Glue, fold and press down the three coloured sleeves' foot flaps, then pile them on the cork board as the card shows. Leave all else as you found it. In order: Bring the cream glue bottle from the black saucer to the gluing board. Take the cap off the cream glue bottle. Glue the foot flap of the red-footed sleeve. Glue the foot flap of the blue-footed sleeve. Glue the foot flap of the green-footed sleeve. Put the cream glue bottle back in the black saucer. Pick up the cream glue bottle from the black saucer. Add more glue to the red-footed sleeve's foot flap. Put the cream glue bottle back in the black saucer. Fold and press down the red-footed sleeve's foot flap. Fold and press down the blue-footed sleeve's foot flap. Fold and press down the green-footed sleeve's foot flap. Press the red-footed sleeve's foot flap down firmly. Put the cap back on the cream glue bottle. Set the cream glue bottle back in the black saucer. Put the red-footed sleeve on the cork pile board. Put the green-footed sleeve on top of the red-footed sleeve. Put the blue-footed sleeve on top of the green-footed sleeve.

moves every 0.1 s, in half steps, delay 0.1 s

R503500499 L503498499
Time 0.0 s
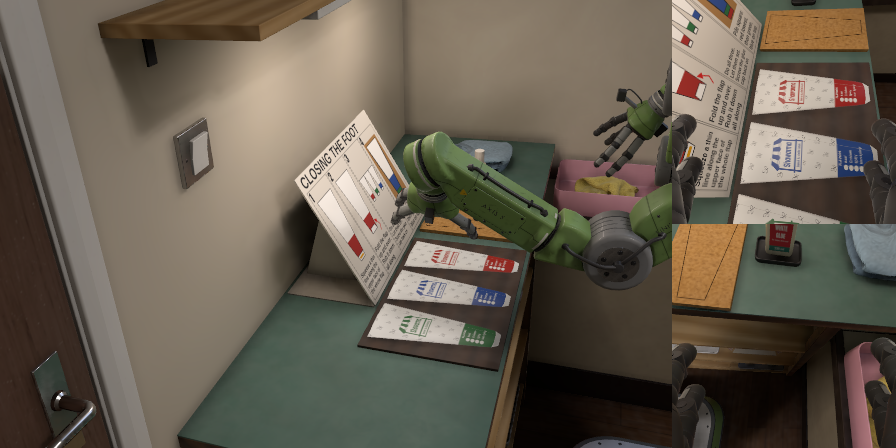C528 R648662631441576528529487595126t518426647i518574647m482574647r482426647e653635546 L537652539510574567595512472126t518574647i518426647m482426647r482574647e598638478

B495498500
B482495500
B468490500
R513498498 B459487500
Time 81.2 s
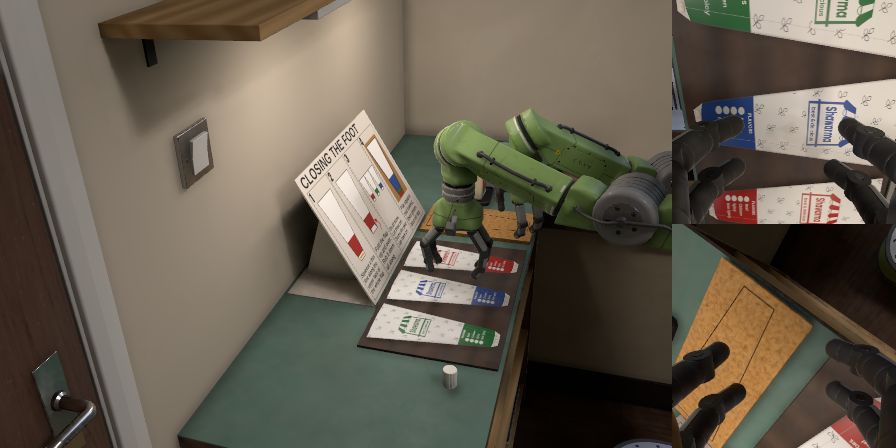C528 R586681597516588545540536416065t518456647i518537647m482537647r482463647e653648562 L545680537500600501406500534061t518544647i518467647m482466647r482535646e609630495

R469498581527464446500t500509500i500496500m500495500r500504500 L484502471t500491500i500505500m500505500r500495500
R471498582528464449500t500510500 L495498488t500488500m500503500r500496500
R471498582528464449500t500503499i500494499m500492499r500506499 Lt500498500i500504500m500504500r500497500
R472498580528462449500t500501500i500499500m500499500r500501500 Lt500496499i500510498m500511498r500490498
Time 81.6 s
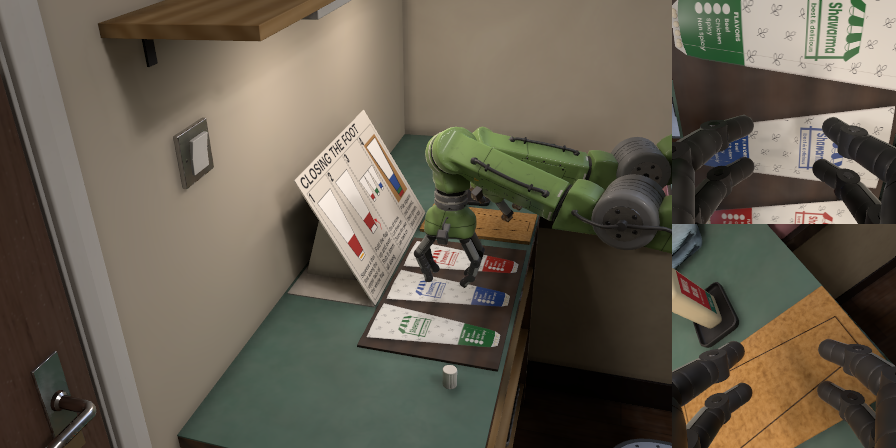C528 R581681614532569564570529434052t518465647i518533647m482533647r482467647e638642565 L544680534500600500406500534048t518534647i518470647m482469647r482531647e608630493

R472500580528462449500t500502500 Lt500496500i500501500m500501500r500499500
R471502582526462448500m500502500 Li500503499m500503499r500497499
R474500572523466453500 Li500495501m500496501r500504501
R481500556519472465500
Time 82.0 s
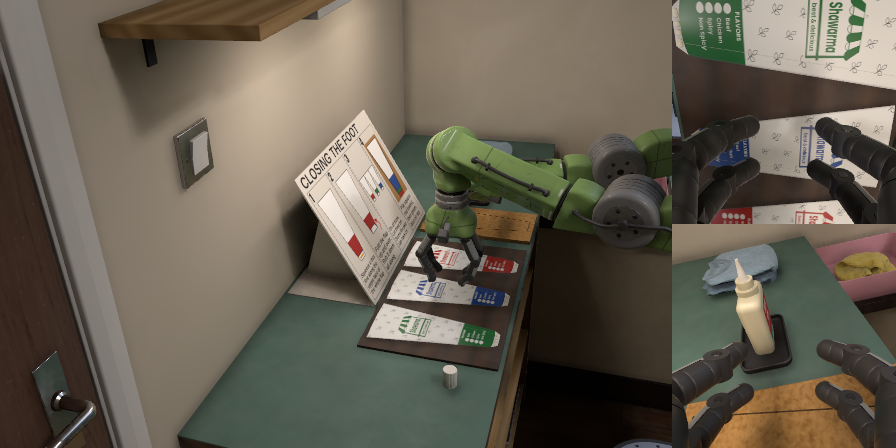C528 R574680633534540585592504461050t518467647i518533647m482533647r482467647e629642568 L544680534500600500406500534041t518530647i518473646m482473646r482528646e609630493

R488500534513480480500
R495500513507490492500 Lm500498500
hold
hold
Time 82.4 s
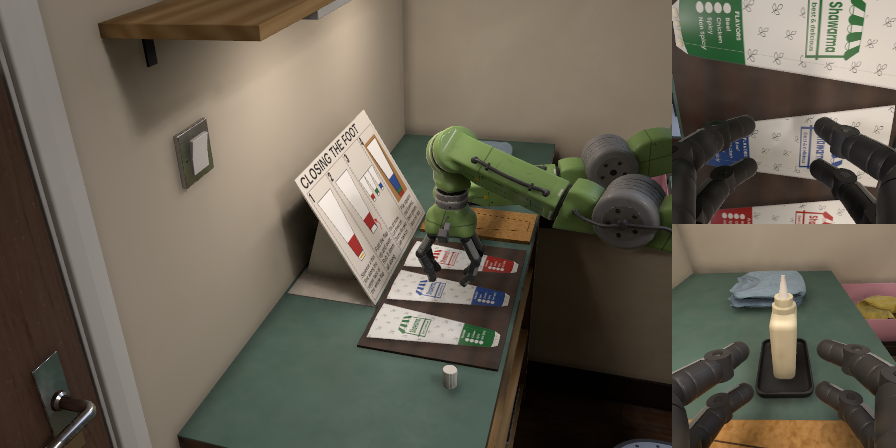C528 R573680636532534588594500467050t518467647i518533647m482533647r482467647e628643569 L544680534500600500406500534043t518530647i518470647m482470647r482529647e609630493

hold
R509516530500506500500
R518532558500514500500
R520528559
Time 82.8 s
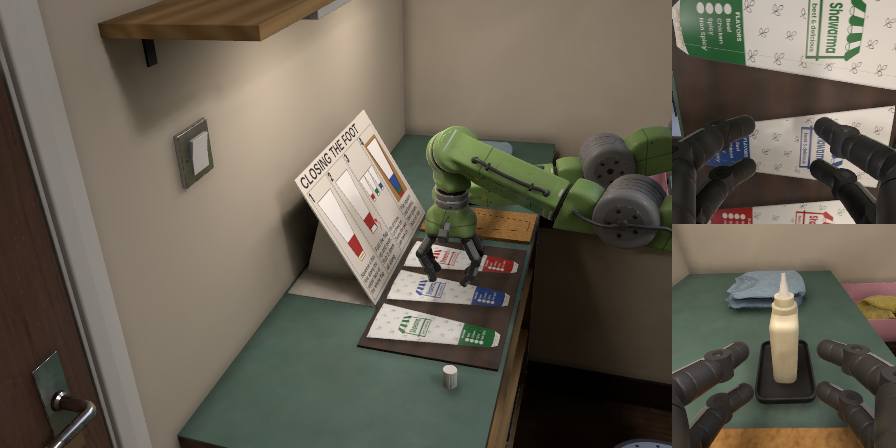C528 R575683643536534587592499462050t518467647i518533647m482533647r482467647e625642572 L544680534500600500406500534043t518530647i518470647m482470647r482529647e608630493

R520518547
R521512541501500503500
R521508537
R513504523
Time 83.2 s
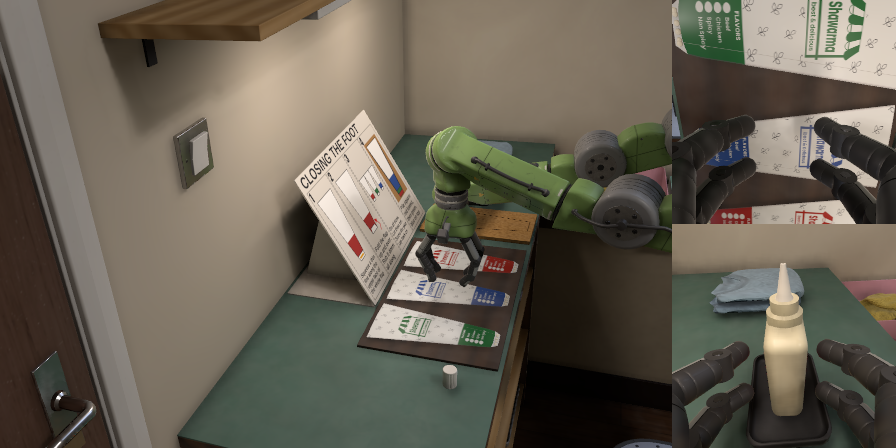C528 R579687653537534586592500460050t518467647i518533647m482533647r482467647e626643577 L544680534500600500406500534043t518530647i518470647m482470647r482529647e609630493

hold
hold
Rt500503500i500497500m500497500r500503500
Rt500505500i500495500m500495500r500505500
